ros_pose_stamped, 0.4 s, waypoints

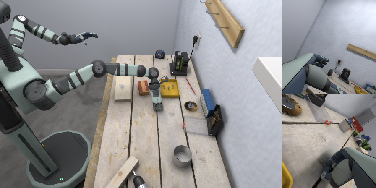R 544 -540 -1, 1 0 -100, -57 -82 0, 0, tips 15 30 91, 16 44 92, 6 37 63, -9 34 56. L 541 82 190, 16 -98 -8, -95 -13 -28, 81, tips 13 10 103, 18 -89 104, 3 -89 105, -11 -90 102. Camera -17 -980 814, 49 51 -71, 72 -70 0
right_pose: {position: {x: 0.5443, y: -0.5404, z: -0.0015}, orientation: {x: -0.955, y: 0.297, z: -0.004, w: 0.001}}
right_gripper: {position: 0.0000}
right_thumb: {thumb_x: 0.0145, thumb_y: 0.0302, thumb_z: 0.0906}
right_index: {index_x: 0.0157, index_y: 0.0441, index_z: 0.0923}
right_middle: {middle_x: 0.0056, middle_y: 0.0367, middle_z: 0.0627}
right_ring: {ring_x: -0.0087, ring_y: 0.0338, ring_z: 0.0559}
left_pose: {position: {x: 0.5414, y: 0.0821, z: 0.1900}, orientation: {x: 0.487, y: -0.552, z: 0.574, w: 0.360}}
left_gripper: {position: 0.0806}
left_thumb: {thumb_x: 0.0126, thumb_y: 0.0103, thumb_z: 0.1033}
left_index: {index_x: 0.0178, index_y: -0.0890, index_z: 0.1043}
left_middle: {middle_x: 0.0033, middle_y: -0.0895, middle_z: 0.1053}
left_ring: {ring_x: -0.0106, ring_y: -0.0901, ring_z: 0.1021}

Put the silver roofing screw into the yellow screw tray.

right_pose: {position: {x: 0.5444, y: -0.5403, z: 0.0045}, orientation: {x: -0.955, y: 0.298, z: -0.004, w: 0.001}}
right_gripper: {position: 0.0002}
right_thumb: {thumb_x: 0.0155, thumb_y: 0.0341, thumb_z: 0.0883}
right_index: {index_x: 0.0167, index_y: 0.0401, index_z: 0.0893}
right_middle: {middle_x: 0.0056, middle_y: 0.0368, middle_z: 0.0581}
right_ring: {ring_x: -0.0087, ring_y: 0.0338, ring_z: 0.0529}
left_pose: {position: {x: 0.5414, y: 0.0817, z: 0.1900}, orientation: {x: 0.486, y: -0.552, z: 0.574, w: 0.360}}
